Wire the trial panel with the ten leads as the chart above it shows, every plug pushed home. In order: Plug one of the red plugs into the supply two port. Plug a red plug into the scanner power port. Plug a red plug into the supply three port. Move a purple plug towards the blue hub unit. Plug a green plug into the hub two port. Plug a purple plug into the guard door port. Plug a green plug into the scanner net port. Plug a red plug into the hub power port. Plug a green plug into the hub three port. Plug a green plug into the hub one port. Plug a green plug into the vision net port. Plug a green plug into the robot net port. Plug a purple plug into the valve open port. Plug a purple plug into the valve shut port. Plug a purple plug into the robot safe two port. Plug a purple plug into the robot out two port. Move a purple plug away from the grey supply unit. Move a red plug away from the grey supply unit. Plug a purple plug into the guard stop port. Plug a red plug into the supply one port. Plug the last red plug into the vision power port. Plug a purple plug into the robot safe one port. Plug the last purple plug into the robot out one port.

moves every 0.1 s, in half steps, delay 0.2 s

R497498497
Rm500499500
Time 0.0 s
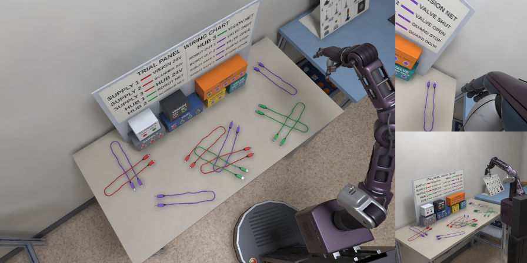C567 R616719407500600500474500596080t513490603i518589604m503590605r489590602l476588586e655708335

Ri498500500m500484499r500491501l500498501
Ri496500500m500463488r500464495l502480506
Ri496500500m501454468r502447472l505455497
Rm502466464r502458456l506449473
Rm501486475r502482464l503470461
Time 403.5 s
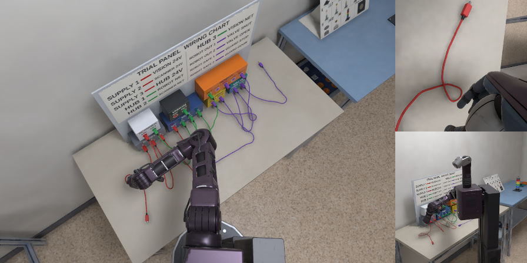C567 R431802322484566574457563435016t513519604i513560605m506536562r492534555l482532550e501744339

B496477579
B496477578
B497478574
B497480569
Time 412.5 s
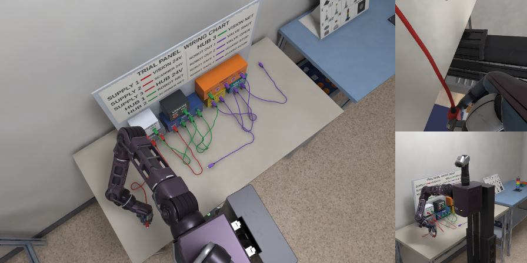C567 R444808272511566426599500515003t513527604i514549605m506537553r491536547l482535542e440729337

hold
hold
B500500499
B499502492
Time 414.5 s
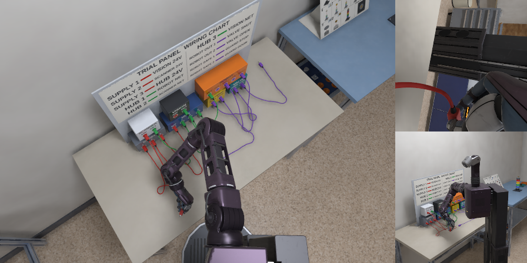C567 R482807284473565429593500464003t513527604i514549605m506537553r491536547l482535542e510728344

hold
hold
hold
hold
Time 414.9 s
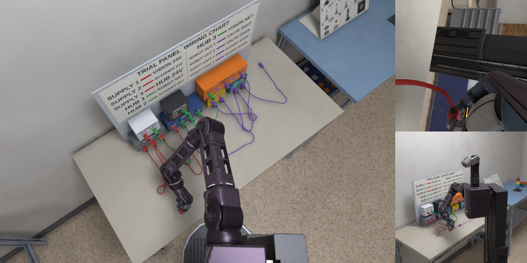C567 R481807285473565429593500464003t513527604i514549605m506537553r491536547l482535542e510728344

hold
hold
R505490502500506500500
R511480511500512500500
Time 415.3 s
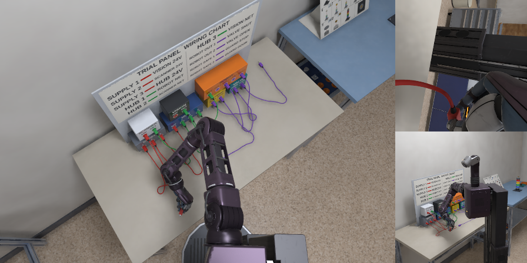C567 R481807285473565429593500464003t513527604i514549605m506537553r491536547l482535542e510728344

R521464524500524500500
R531454533500532500500
R543456541500540500500
R552466542500542500500
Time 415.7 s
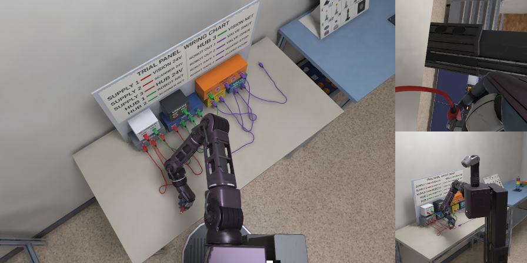C567 R483802288466565432589500455003t513527604i514549605m506537553r491536547l482535542e513724345

R560482542500542500500
R567490542499542498500
R569492543499540498500
R567488542500540500500
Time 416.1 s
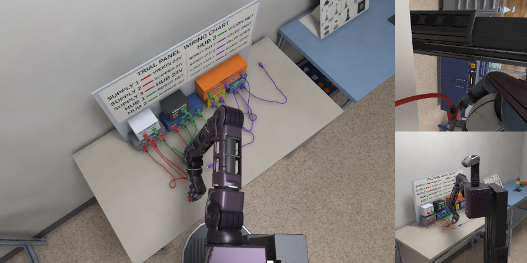C567 R494797297448565445573500432003t513527604i514549605m506537553r491536547l482535542e524708345

R566482540500540500500
R565476538500540500500e549464482
R562472540499540498500e550464480
R553474539499540498500
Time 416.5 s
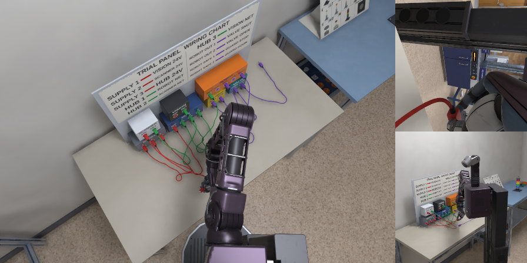C567 R507794306435565461551499414003t513527604i514549605m506537553r491536547l482535542e531699343

R532478547499542498500
R507484553500542500500
R482490561500542500500
R468494565500542500500
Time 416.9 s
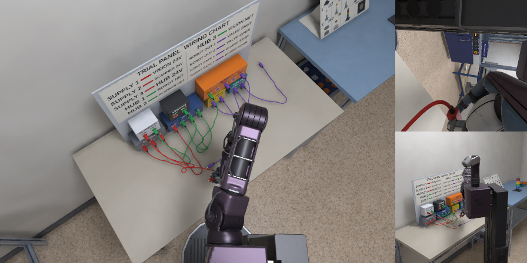C567 R515789318427566482522498402003t513527604i514549605m506537553r491536547l482535542e541693338

R461496568500542500500
R456494568500542500500
R456494568499542498500
R456496568499544498500t501512496i501490497r500501500
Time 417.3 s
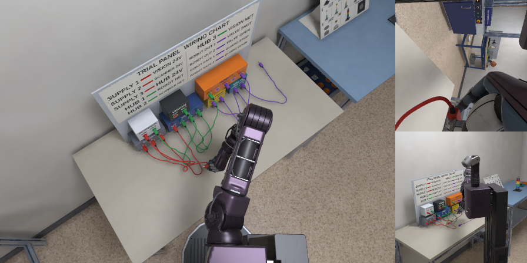C567 R509788330425566500498498400003t513527604i514549605m506537553r491536547l482535542e543693338

R456496568500542500500
R456496568502542499500
R454494568502544499500
R456496568500544500500
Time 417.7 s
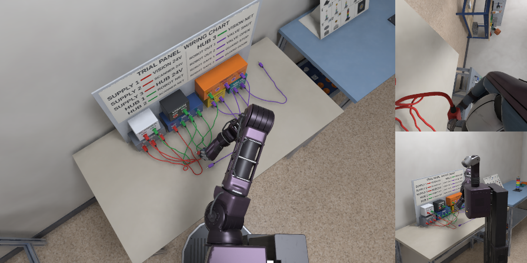C567 R500787346429566524466497406003t513528604i513550606m506537553r491536547l482535542e545694338

R454494568500542500500
R454496568500542500500
R454494568502542499500
R456496566500542500500
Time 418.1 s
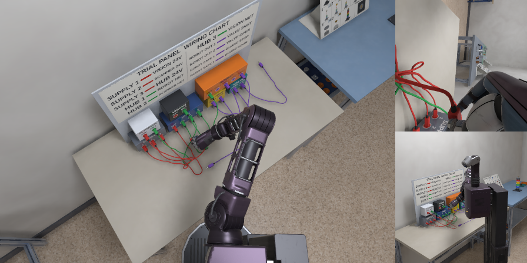C567 R492786361439567543441497419003t513528604i513550606m506537553r491536547l482535542e545696338

R455500564500540500500
R459510558500534500500
R464524549502522499500
R471536535502512499500i502488496
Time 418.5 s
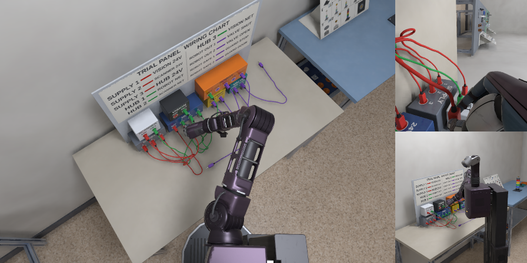C567 R484787374452567557422497438003t513528604i513550606m506537553r491536547l482535542e545699339

R479536522
R487526512
R493512503
R497504499
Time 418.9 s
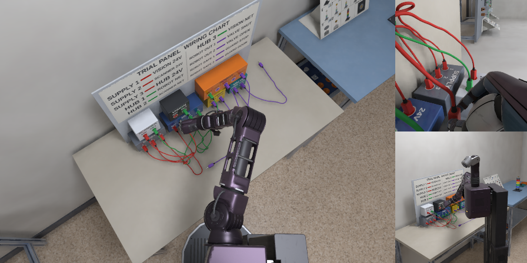C567 R480793380455567559419497442003t513528604i513550606m506537553r491536547l482535542e541705341

hold
hold
hold
hold
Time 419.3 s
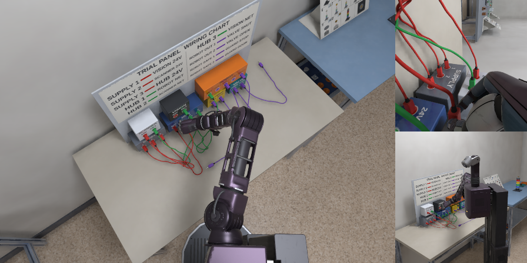C567 R480794380455567560419497442003t513528604i513550606m506537553r491536547l482535542e539707342

hold
hold
R498500496
hold
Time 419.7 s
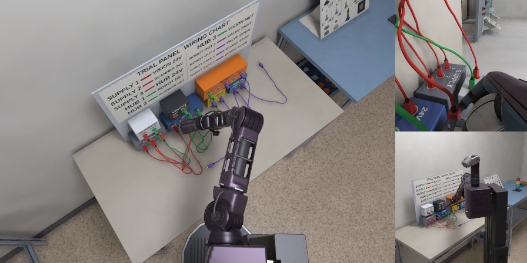C567 R480794380455567560419497442003t513528604i513550606m506537553r491536547l482535542e539707342

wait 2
R492498507499496498500
R485496517497494497500
R479498524497492497500
R480498525
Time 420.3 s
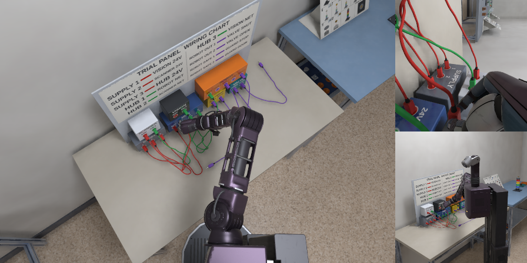C567 R479794381455567559420498441003t513528604i513550606m506537553r491536547l482535542e537707343

R482498520499496498500
R487498516
R491498510502498499500
R492498507504498498500
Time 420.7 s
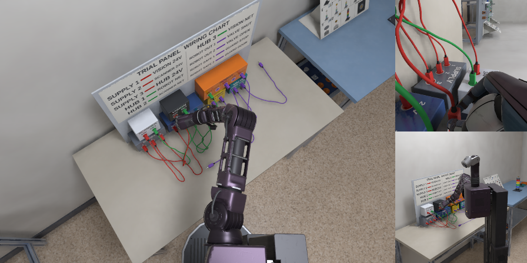C567 R476794385454569556422498438003t513528604i513550606m506537553r491536547l482535542e533708344

hold
hold
hold
hold
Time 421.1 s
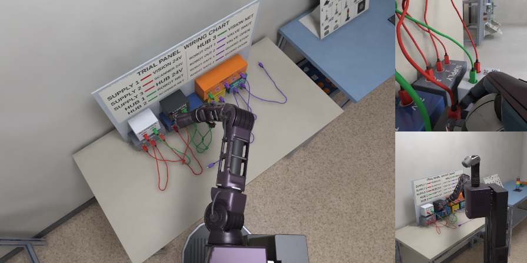C567 R475793387454568556422499437003t514528604i513550606m506537553r491536547l482535542e532709344

Rt499510497
hold
hold
hold
